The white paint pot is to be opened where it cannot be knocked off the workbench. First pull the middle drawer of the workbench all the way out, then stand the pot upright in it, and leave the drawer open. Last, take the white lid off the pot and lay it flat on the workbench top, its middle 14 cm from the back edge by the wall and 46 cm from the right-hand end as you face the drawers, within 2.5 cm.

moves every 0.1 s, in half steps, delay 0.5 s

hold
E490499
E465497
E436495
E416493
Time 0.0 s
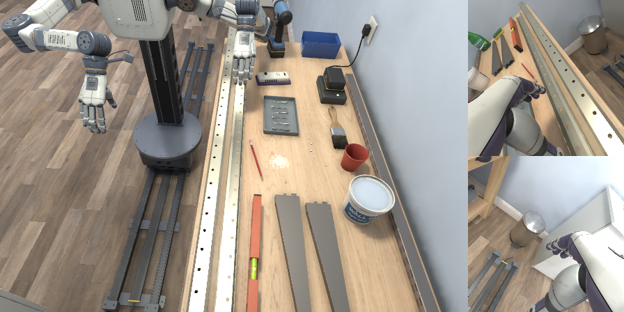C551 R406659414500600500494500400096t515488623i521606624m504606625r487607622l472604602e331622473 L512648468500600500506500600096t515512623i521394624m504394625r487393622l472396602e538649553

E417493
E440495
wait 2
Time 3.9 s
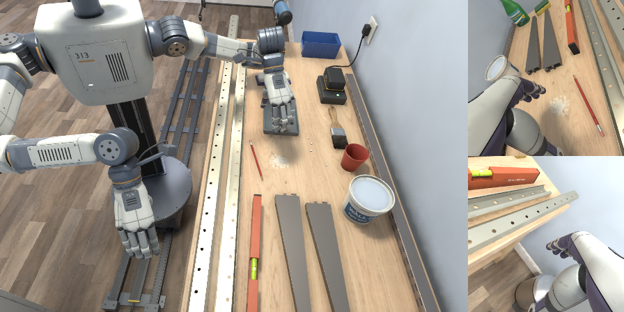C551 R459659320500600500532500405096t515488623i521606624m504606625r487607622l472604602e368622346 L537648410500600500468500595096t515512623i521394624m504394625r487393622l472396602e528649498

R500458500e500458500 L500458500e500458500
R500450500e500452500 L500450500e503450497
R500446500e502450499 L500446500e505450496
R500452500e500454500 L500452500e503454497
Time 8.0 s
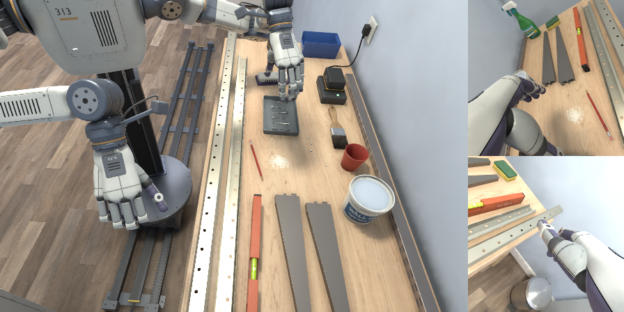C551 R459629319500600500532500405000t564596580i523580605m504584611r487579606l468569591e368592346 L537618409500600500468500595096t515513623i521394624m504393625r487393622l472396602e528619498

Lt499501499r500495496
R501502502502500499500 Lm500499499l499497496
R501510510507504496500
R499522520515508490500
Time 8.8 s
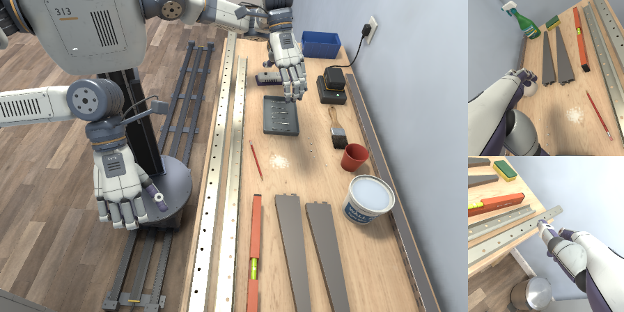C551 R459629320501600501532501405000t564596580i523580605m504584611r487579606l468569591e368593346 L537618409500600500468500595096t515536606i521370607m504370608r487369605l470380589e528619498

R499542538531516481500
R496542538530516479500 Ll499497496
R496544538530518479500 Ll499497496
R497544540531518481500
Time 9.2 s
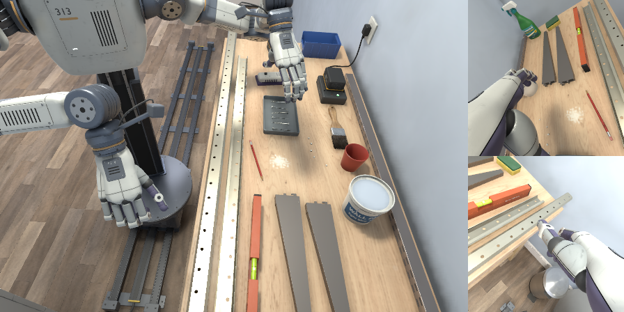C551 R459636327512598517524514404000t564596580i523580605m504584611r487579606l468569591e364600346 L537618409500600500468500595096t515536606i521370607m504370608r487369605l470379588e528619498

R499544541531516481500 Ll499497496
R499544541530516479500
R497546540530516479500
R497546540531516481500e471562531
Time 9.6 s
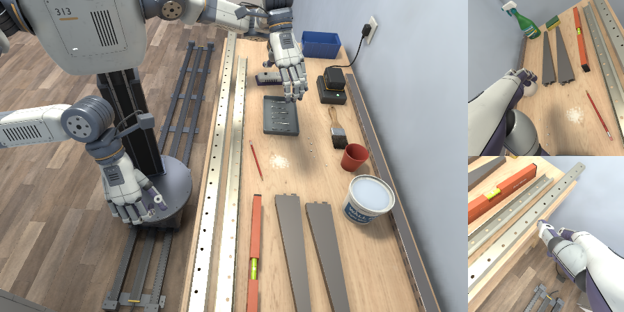C551 R460645335529589535516532406000t564596580i523580605m504584611r487579606l468569591e358611348 L537618409500600500468500595096t515536606i521370607m504370608r487369605l470378587e528619498

R499546541531518481500
R499546544531518481500
R497544545528518481500
R498544547528518481500
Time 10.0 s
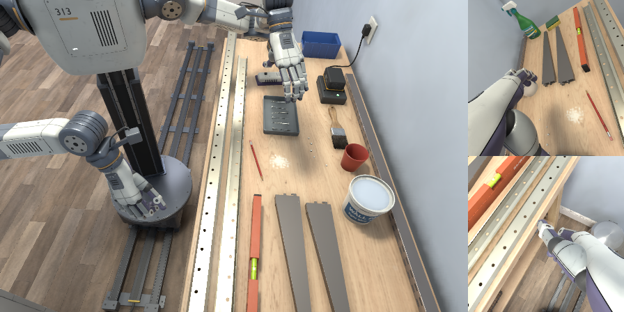C551 R460653344546574548510550414000t564595580i523580605m504584611r487579606l468569591e352622352 L537618409500600500468500595096t515536606i521370607m504370608r487369605l470377586e528619498

R500546548529520482500
R498546549529520482500
R498544549529520482500
R499544554529522482500
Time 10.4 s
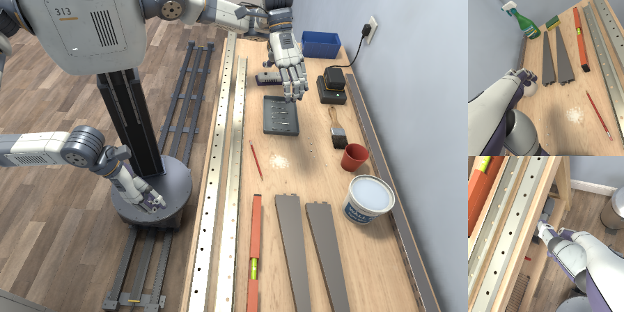C551 R460662353562555556508566426000t564595580i523580605m504584611r487579606l468569591e346635360 L537618409500600500468500595096t515536606i521370607m504370608r487369605l470377586e528619498

R501544555528522483500
R499544557528522483500
R499544557528522483500
R499544557528522483500
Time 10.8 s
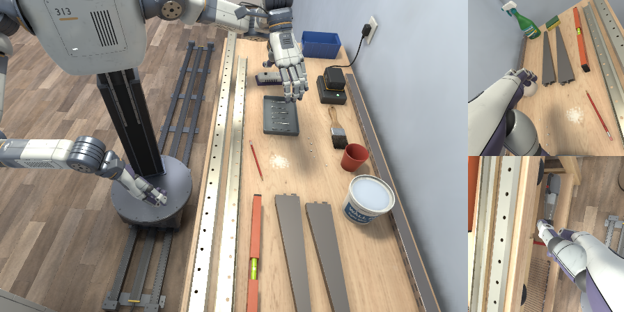C551 R460670363576534555508579440000t564595580i523580605m504584611r487579606l468569591e340645370 L537618409500600500468500595096t515536606i521370607m504370608r487369605l470377586e528619498

R501542555527522482500
R501544555528522483500
R501544558528522483500
R501544558528524483500
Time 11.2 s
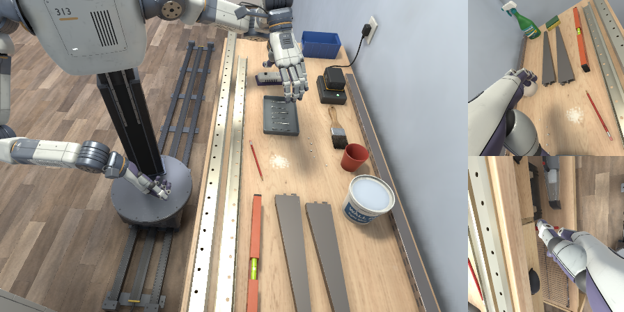C551 R461679375587513547511589456000t564595580i523580605m504584611r487579606l468569591e335655383 L537618409500600500468500595096t515536606i521370607m504370608r487369605l470377586e528619498

R501544558528524483500
R503542558528522483500
R509546559528522483500
R522548555528522483500
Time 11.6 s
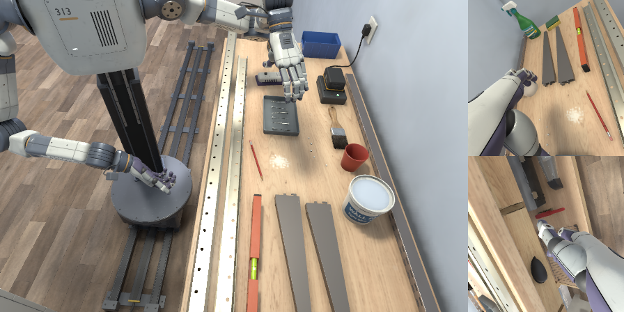C551 R461687386594494534516595472000t564595580i523580605m504584611r487579606l468569591e332662399 L537618409500600500468500595096t515536606i521370607m504370608r487369605l470377586e528619498

R550552544523518487500
R576548529516512491500
R580540512509506495500
R561528500
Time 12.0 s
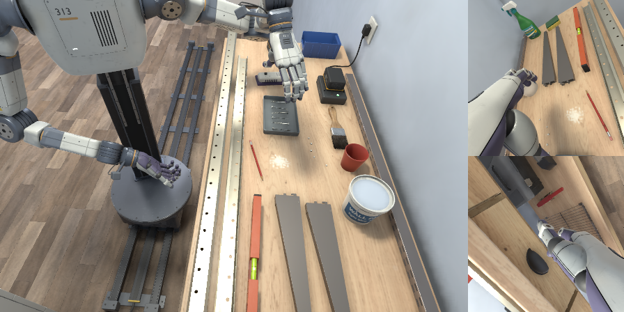C551 R462695397596477515525596488000t564595580i523580605m504584611r487579606l468569591e332667414 L537618409500600500468500595096t515536606i521370607m504370608r487369605l470377586e528619498

R534514497
hold
hold
hold
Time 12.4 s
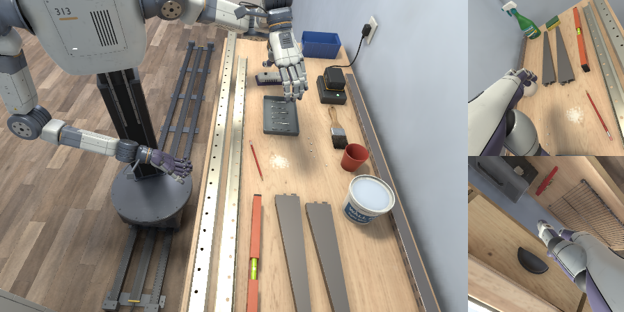C551 R473705405594467500533594499000t564595580i523580605m504584611r487579606l468569591e346668411 L537618410500600500468500595096t515536606i521370607m504370608r487369605l470377586e528619498

R526504499
R552508499501500502500
R568506499
R568508499
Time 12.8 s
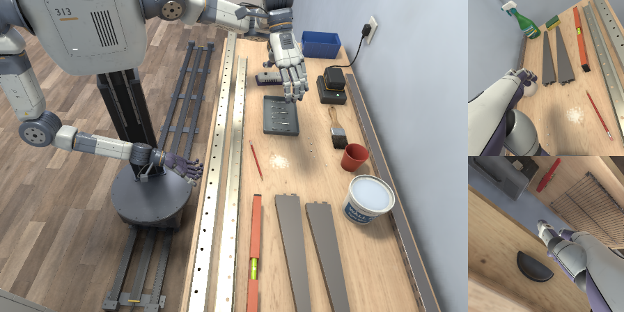C551 R480707405594467499533594500000t564595580i523580605m504584611r487579606l468569591e351668408 L537618409500600500468500595096t515536606i521370607m504370608r487369605l470377586e528619498

R557502498
R544498499
R525486502
R513472499
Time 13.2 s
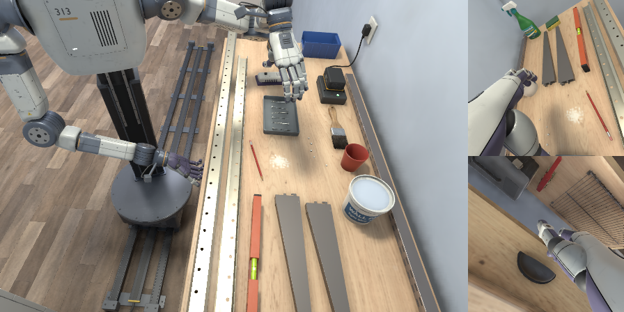C551 R486708405595467499533595500000t564595580i523580605m504584611r487579606l468569591e361666406 L537618409500600500468500595096t515536606i521370607m504370608r487369605l470377586e528619498

R498468501
R489468499e473518572 L502500499t500496504i500506505m500506505r500506505l502506507
R472482501500502500500e464514547 L510506484496492501500t500488510i500512510m500512510r500512510l502512511
R453494501r500499500e450510522 L515512466490482504500m500512510r500512510
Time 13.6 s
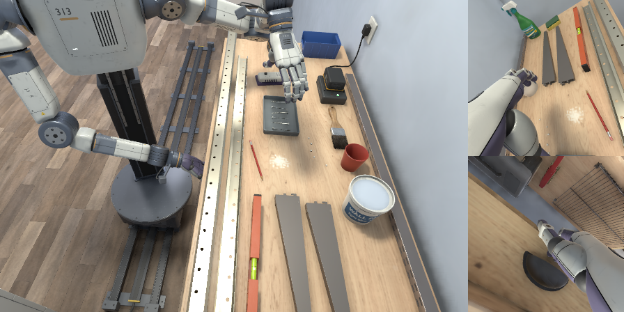C551 R497708404595467499533595500000t564595580i523580605m504584611r487579606l468569591e371664405 L537618409500600500468500595096t515536606i521370607m504370608r487369605l470377586e528619498

R425502502r500495499 L520518447487474506500t500490507i500511509m500511509r500511508
R396504503r500493498 L520518437484470506500t500494503i500504503m500505503r500506504
R376504505i499495498r500492497 L517516434483468505500t500495502i500505503m500504502r500504502
R374502505r500492497 L521520433481466506500t500497502i500504502
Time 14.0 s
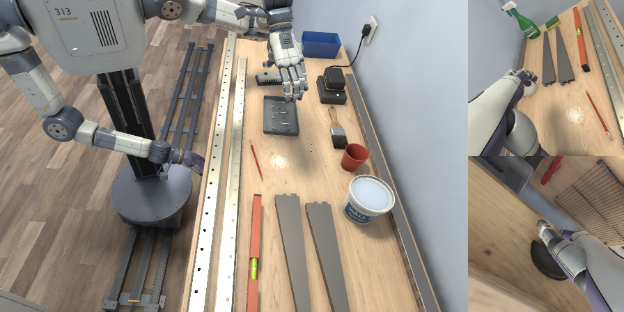C551 R496702405595468499532595500000t564595580i523581605m504584611r487581606l468569591e366668417 L537618409500600500467500595096t515535608i521373609m504373611r487372607l471381590e529619498

R376502505r501492497 L530524431481466506500t500495502i500509504m500506502
R381500504i500496499r501493498 L530524431481466506500t500503499i500501500m500501501
R379500505r501493498 L526522429481464506500t500496501i500502501m500501501
R374500505 L523522429480464507500t500501499i500496498m500498499
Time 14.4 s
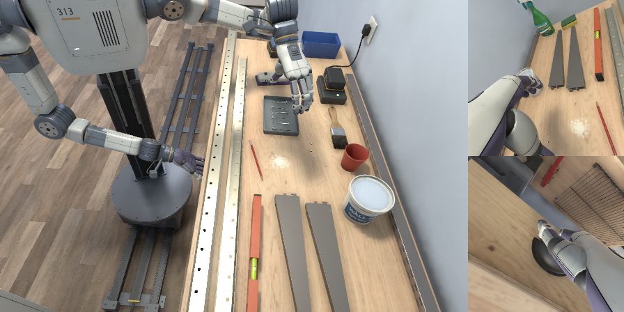C551 R483702405594467498533594500000t564595580i523583606m504584611r486583607l468569591e349669419 L542622397496599490450507586096t515522617i521385619m504385620r487385617l473392600e531616495

R374500505r500493497 L524522434480466507500
R376500505e406442444 L527522439480466507500
R378500504m501499500 L526520445478466506500t500501500m500499500
R376500505 L526520453480468504500
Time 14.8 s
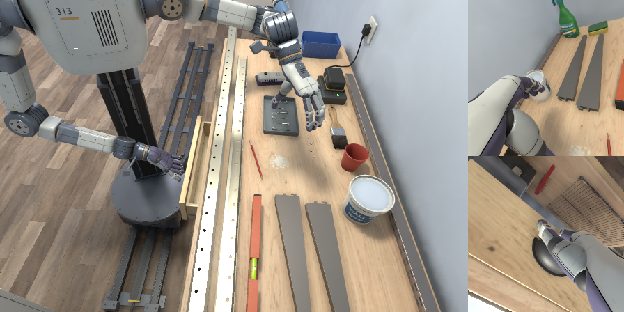C551 R460702406594467498533594500000t564595580i523581605m504584611r487580606l468569591e327665415 L549627383495597477430514571096t515520619i521390621m504388622r487386617l473392600e535609490

R374500505 L525516462480468504500
R376500505 L523514472477468504500e482548468
R386498504 L524514482477470504500
R399498504 L526512490476470503500
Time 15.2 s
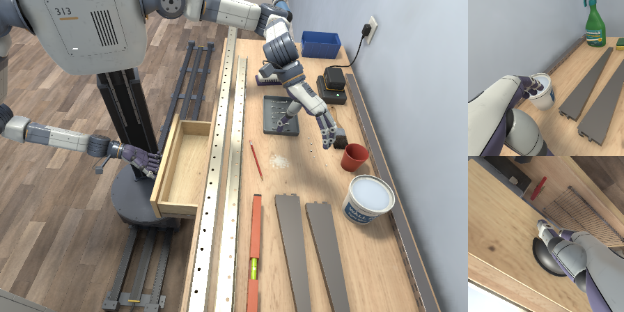C551 R437702408594467498533594500000t564595580i523580605m504584611r487579606l468569591e309655404 L554632369497593462415517549096t515519619i521388620m504387621r487386617l473392600e536614479

R425498502i501498499r501493497 L527510500474470504500
R445498501 L528510507474470504500
R459498499i501499499 L526508514476472503500
R465498499i500499499m499499501 L526506520474472501500
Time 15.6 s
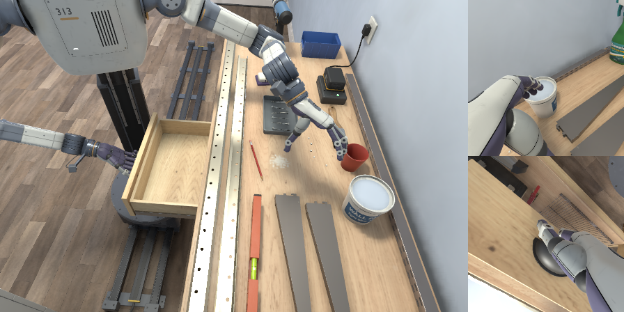C551 R414702409594467498533594500000t564595580i523580605m505584611r486579606l468569591e297643397 L561635361504586449405520525096t515519619i521387620m504386621r487386617l473392600e533625472

R482500497 L525506523473472503500
R495502497 L525506523473472503500
R500506497m500498501 L524504521474470501500e472534498
R503512497i500500499 L526506520474470501500
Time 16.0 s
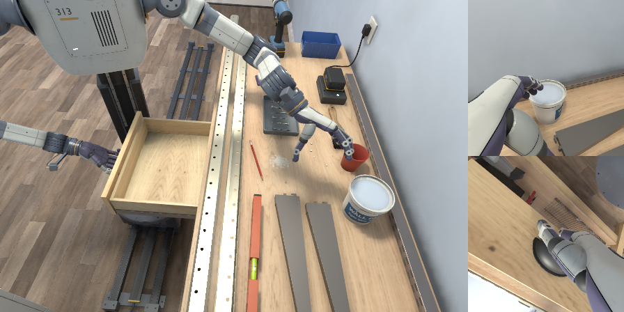C551 R402702409594467498533594500000t564595580i524579605m505585611r487578605l468569591e292637396 L567637361514576436402519501096t515519619i521387620m504386621r487386617l473392600e528633471

R503524497m500499501 L527508519474472501500
R497536497i500501500m500500499r500498499 L528512520473472503500
R483536499i500501501m500501499r500500499 L529510517473472503500
R464530502r500502500 L529518512474472501500
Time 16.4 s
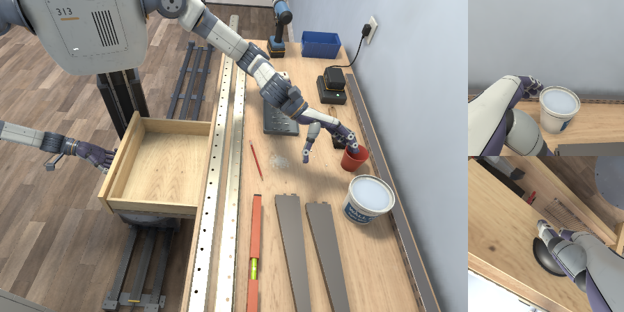C551 R401702409594467498533594500000t564595580i523579604m505584611r487578605l468569591e292637396 L574638365527563427404515478096t515519619i521387620m504386621r487386617l473392600e522640472

R443518505r500503501 L533544495479478500500e472526468
R433508503r500504502 L535570477486484502500e477520462
R436504503r500504502 L530572471
R449502502 L520556474
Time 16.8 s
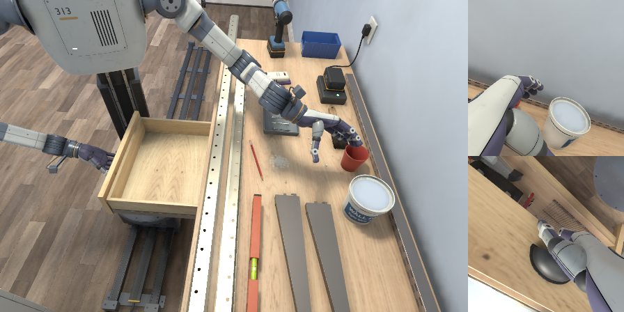C551 R401707409595468498532595500000t564595580i523579604m505583611r487573604l468568591e295640395 L580640369541549423410507456096t515519619i521387620m504386621r487386617l473392600e515647469

R470500502 L509530486
R489500502
hold
L500500500
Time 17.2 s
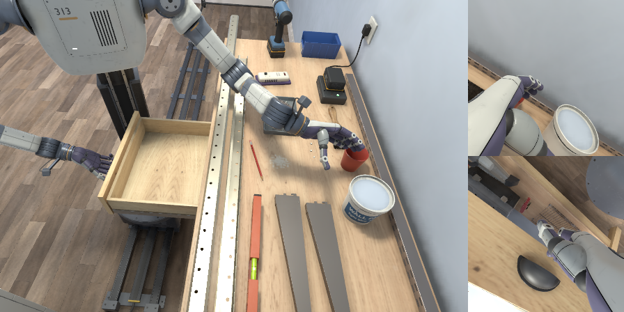C551 R389710410595468499532595500000t564595580i523580605m505584611r487577605l468569591e291636395 L587649367552539424417500444096t515519619i521387620m504386621r487386617l473392600e510652462

hold
hold
L509512486
L520526472499500498500
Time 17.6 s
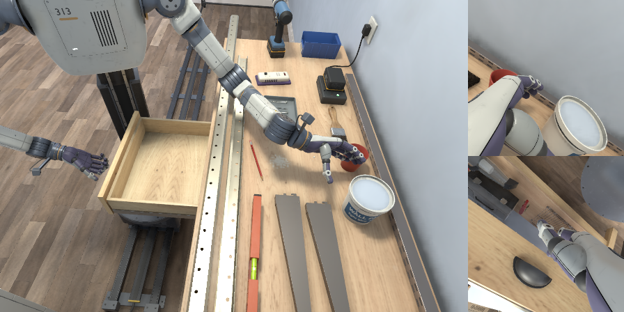C551 R384711410595468499532595500000t564595580i523580605m505584611r487578606l468569591e290634395 L589655365552539424418500443096t515519619i521387620m504386621r487386617l473392600e509652460

L529536461
L530538458
L528532462e504486454
L522524467e507484459
L519518473
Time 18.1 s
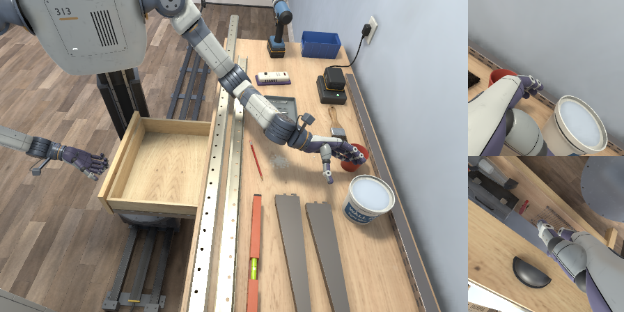C551 R384711410595468499532595500000t564595580i523580605m505584611r487578606l468569591e290634395 L590657363552539424418500443096t515519619i521387620m504386621r487386617l473392600e509652457

L517516474
L517514474
L517512477
L511506485
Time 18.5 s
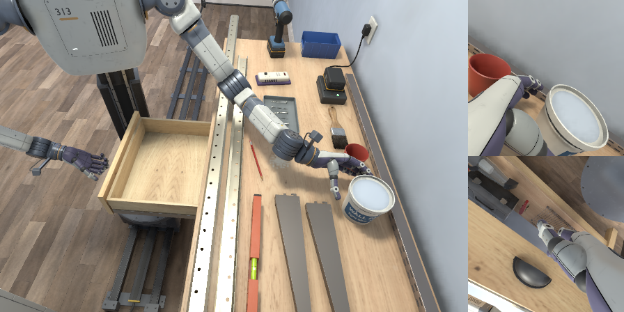C551 R384711410595468499532595500000t564595580i523580605m505584611r487578606l468569591e290634395 L596664354552539424418500443096t515519619i521387620m504386621r487386617l473392600e510650447

hold
hold
L498500501t500496503i500504503m500506504r500505503l499507505
Lt500489505i500510505m500512504r500511504l500512507
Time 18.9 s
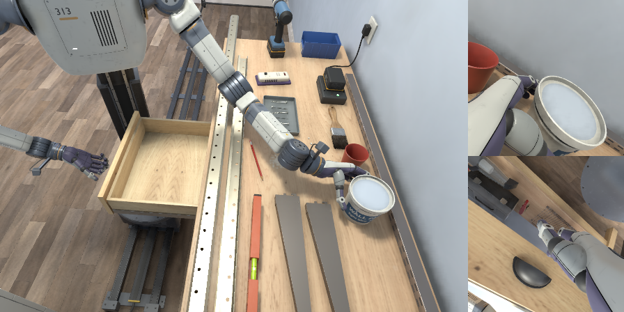C551 R384711410595468499532595500000t564595580i523580605m505584611r487578606l468569591e290634395 L600667349552539424418500443096t515519619i521387620m504386621r487386617l473392600e510647439

Lt500487505i500511505m500512503r500511504
Lt500487503i500512503m500512501r500510502l500510505
Lt500497500i500497499m500513500r500514501l500511503
Lt500504499m500513501r500512500l500510502
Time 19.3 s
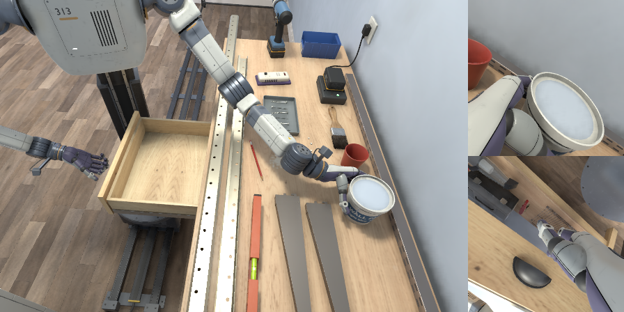C551 R384711410595468499532595500000t564595580i523580605m505584611r487578606l468569591e290634395 L601667348552539424418500443096t515519619i521387620m504386621r487386617l473392600e510646438

Lt500490503i500511503m500502501r500504500l500495498
Lt501470504i499522504m500503500r500501500
L500498500t502452502i499528504m500506500r500499500
L500484500t502457501i500522502m500510499r500504500
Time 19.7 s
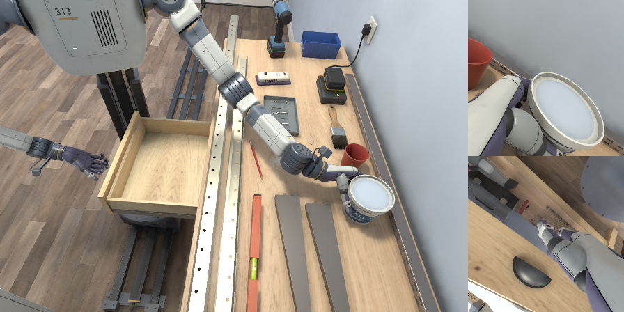C551 R384711410595468499532595500000t564595580i523580605m505584611r487578606l468569591e290634395 L601668348552539424418500443095t515509624i521397624m504401625r487399622l472407608e510647438

L501468502t502457501i500526501m500516499r500506500l500503502
L498454504t503459501i500527501
L494448508t504459501i500526501r501507501
L491440514
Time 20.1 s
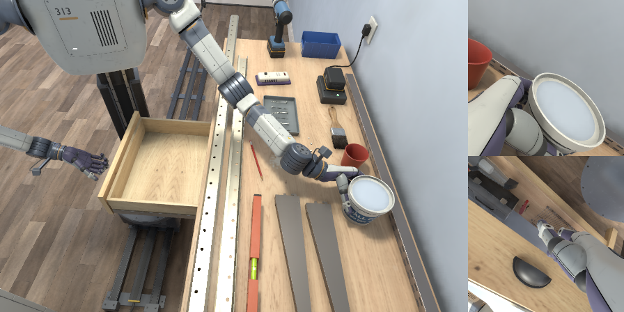C551 R384711410595468499532595500000t564595580i523580605m505584611r487578606l468569591e290634395 L601667348552539424418500443092t514508624i521400625m504402626r487405622l472405607e510647438

L489436518e514498525
R500500500 L488444516i500523501m500514499e513496523
L489454512e510498518
L494472508
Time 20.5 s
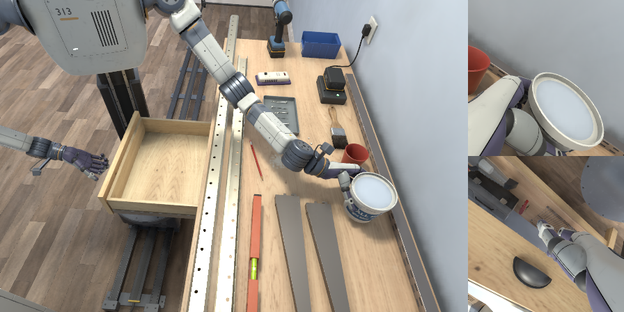C551 R384711410595468499532595500000t564595580i523580605m505584611r487578606l468569591e290634395 L601662348552539424418500443089t513506624i520402625m504403625r487405621l473408608e511647440

hold
hold
hold
hold
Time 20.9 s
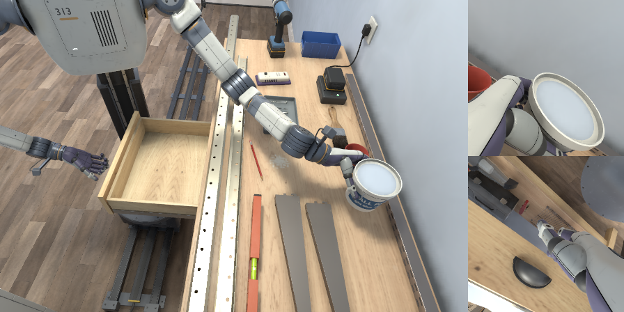C551 R384711410595468499532595500000t564595580i523580605m505584611r487578606l468569591e290634395 L599650351552539424418500443089t514507624i520402625m503403625r487406622l473410609e513646445

hold
hold
L497496503
hold
hold
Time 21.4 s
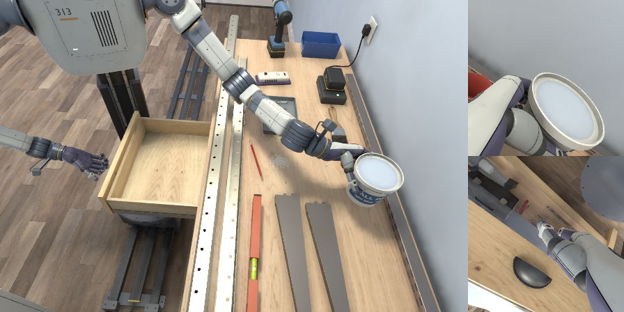C551 R384711410595468499532595500000t564595580i523580605m505584611r487578606l468569591e290634395 L598648352552539424418500443089t514507624i520402625m503403625r487406622l473409609e513646445

hold
L479496503500508500500
L453496507500516500500
L429498510500526500500
L414498512499532498500e498514576
L401498512499536498500e500508585
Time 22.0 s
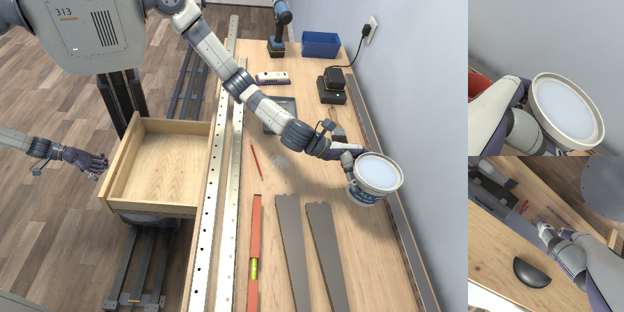C551 R384711410595468499532595500000t564595580i523580605m505584611r487578606l468569591e290634395 L598648352552539424418500443089t514507624i520402625m503403625r487406622l473409609e513646445

L394498510500538500500e500502585
L392498510500540500500e502496581
L392498510500540500500e506488577
L393500512498540501500e508484573
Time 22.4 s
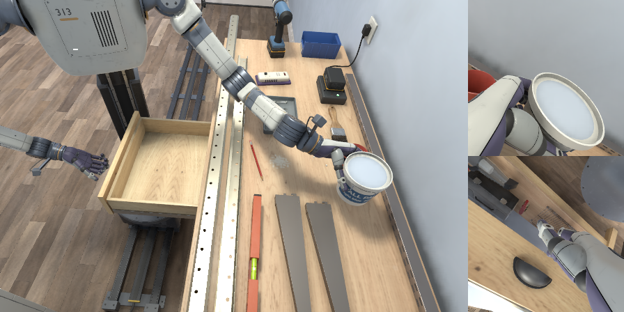C551 R384711410595468499532595500000t564595580i523580605m505584611r487578606l468569591e290634395 L587648353542539418411500455089t514506625i520402625m503403625r487406622l473409609e512650457

L392500510498542501500t502459501m501514499r500505500e510478566
L392500510500542500500e512474559
L393498509500540500500e512472550
L393500509500540500500e514470543
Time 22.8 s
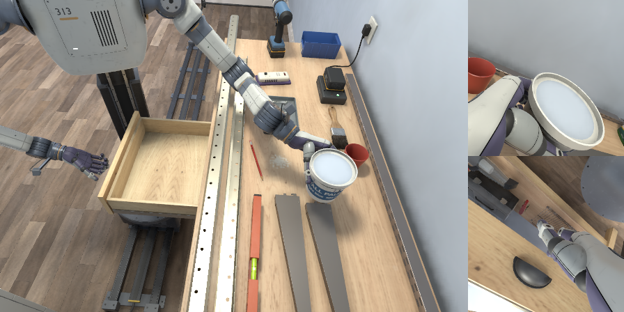C551 R384711410595468499532595500000t564595580i523580605m505584611r487578606l468569591e290634395 L565648355518539410402500480089t514506625i520402625m503403625r487406622l473409609e512649473

L393498509498540501500e519468537
L393500509498540501500e521466530
L393500509500540500500e523466520
L393500509499540498500e523466511
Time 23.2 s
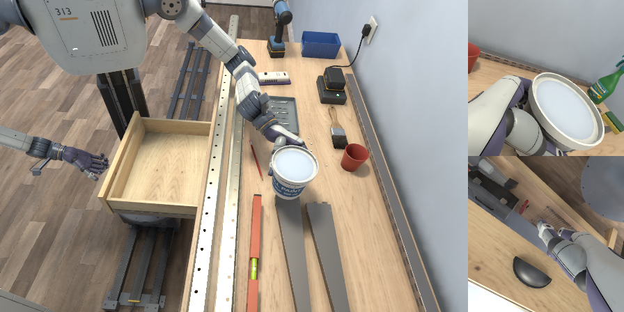C551 R384711410595468499532595500000t564595580i523580605m505584611r487578606l468569591e290634395 L541648357492539408400500509089t514507624i520402625m504403625r487406622l473409609e514645486

L395498507500540500500r500506501
L392498507500540500500
L393498506498540501500
L395502507498538501500
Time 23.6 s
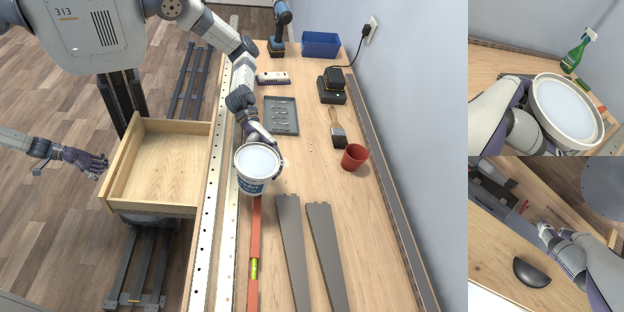C551 R384711410595468499532595500000t564595580i523580605m505584611r487578606l468569591e290634395 L518649359466538414407500536089t514507624i520402625m504403625r487406622l473409609e518639492

L394508510500536500500
L401520518500528500500
L412532524500518500500e479528500
L423548533500506500500e450550522
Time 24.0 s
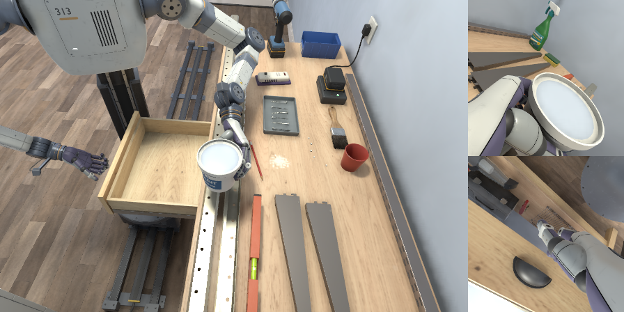C551 R384711410595468499532595500000t564595580i523580605m505584611r487578606l468569591e290634395 L495649361444538427421500561089t514507624i520402625m504403625r487406622l473409609e523633491

L434562543500496500500e421564546
L446578550500486500500e384572571
L453586555500480500500e351568586
L457592557500474500500e326554590
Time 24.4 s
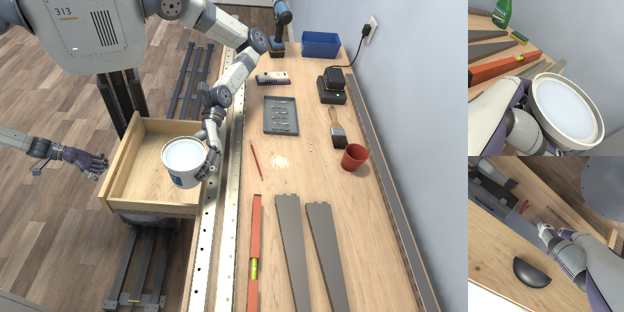C551 R384711410595468499532595500000t564595580i523580605m505584611r487578606l468569591e290634395 L473652364428538441436500577089t514507624i520402625m504403625r487406622l473409609e522636488

L460588554500474500500
L464588547500478500500
L472586538500482500500
L481584524502488499500
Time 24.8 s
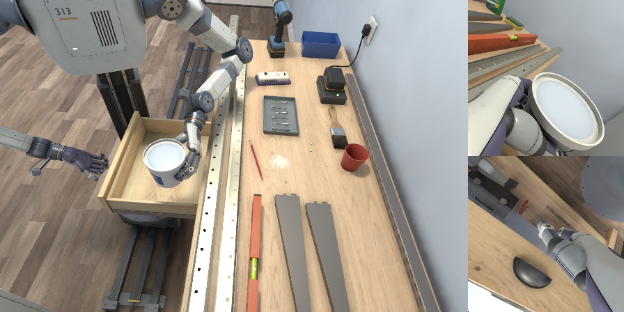C551 R384711410595468499532595500000t564595580i523580605m505584611r487578606l468569591e290634395 L460666373431538438433500574089t514507624i520402625m504403625r487406622l473409609e499650502

L491576511
L498566504503498500500
L501552502
L500536500
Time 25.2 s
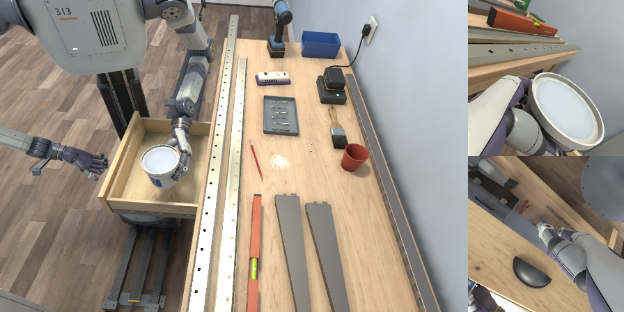C551 R384711410595468499532595500000t564595580i523580605m505584611r487578606l468569591e290634395 L453685383443538427421500562089t514507624i520402625m504403625r487406622l473409609e463654515

L500524500
L502520499
L503520500
L500512500
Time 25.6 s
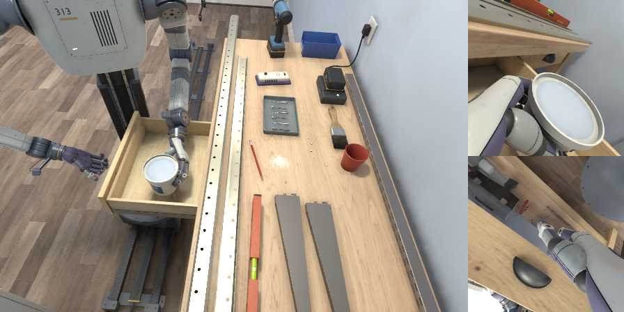C551 R384711410595468499532595500000t564595580i523580605m505584611r487578606l468569591e290634395 L451700385446539425419500558089t514507624i520402625m504403625r487406622l473409609e452656512

hold
hold
hold
L500502500t500480503i500512502m500507500r501503500l500499500
